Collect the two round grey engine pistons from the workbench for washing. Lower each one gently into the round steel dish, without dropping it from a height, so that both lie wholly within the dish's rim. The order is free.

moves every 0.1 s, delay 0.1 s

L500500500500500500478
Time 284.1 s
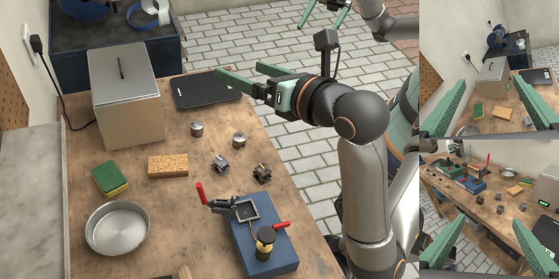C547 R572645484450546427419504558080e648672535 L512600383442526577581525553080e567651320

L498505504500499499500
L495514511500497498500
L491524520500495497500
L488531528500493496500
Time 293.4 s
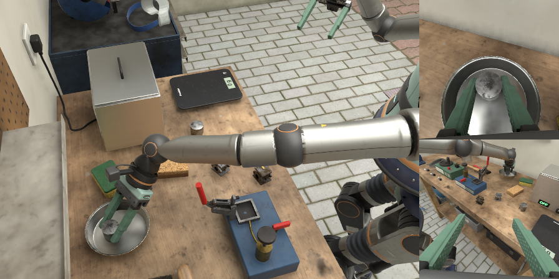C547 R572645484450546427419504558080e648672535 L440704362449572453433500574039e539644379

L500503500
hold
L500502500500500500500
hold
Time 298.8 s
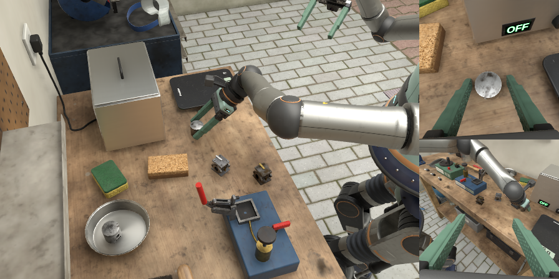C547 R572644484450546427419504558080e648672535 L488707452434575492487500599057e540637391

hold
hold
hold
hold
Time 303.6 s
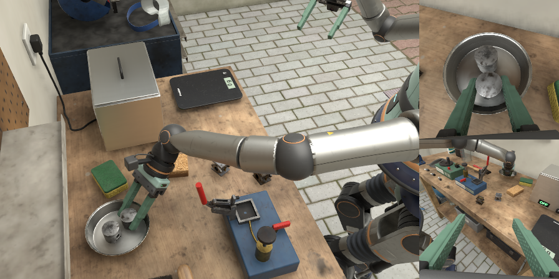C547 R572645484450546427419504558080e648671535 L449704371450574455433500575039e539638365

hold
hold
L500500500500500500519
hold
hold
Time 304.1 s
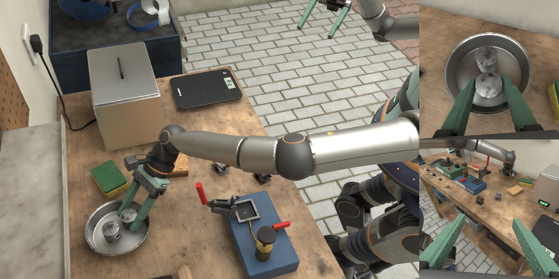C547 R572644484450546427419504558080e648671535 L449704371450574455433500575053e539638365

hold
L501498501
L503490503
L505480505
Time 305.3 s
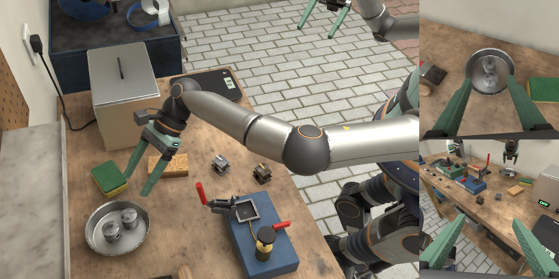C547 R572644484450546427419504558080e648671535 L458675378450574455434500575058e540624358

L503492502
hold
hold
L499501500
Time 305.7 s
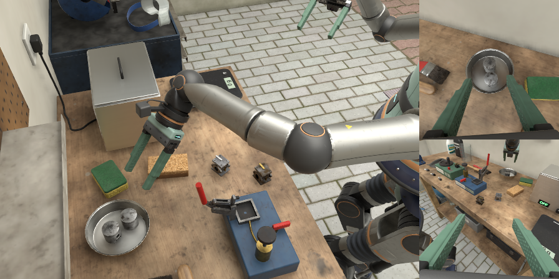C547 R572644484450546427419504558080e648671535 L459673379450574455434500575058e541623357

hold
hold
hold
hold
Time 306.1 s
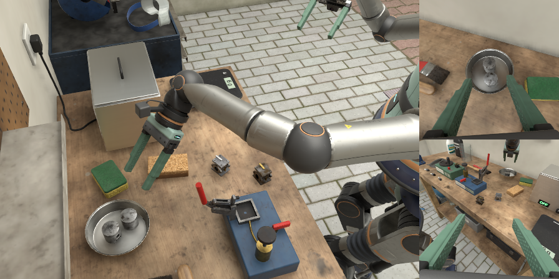C547 R572644484450546427419504558080e648671535 L458673379450574455433500575058e540623358

hold
hold
hold
hold
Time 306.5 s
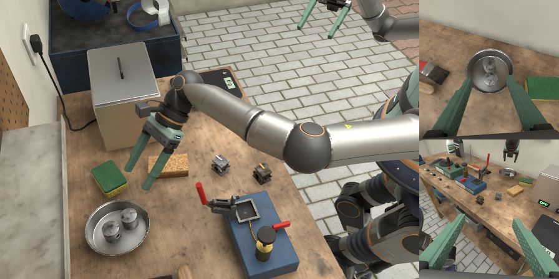C547 R572644484450546427419504558080e648671535 L458673379450574455433500575058e540623358

hold
hold
hold
hold
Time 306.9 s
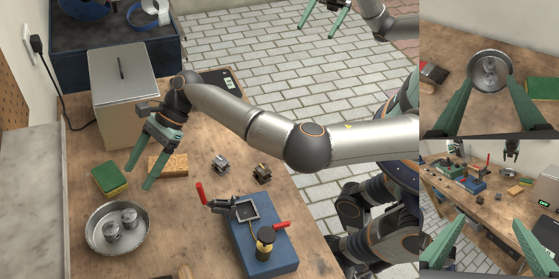C547 R572644484450546427419504558080e648671535 L458673379450574455434500575058e540623358

done
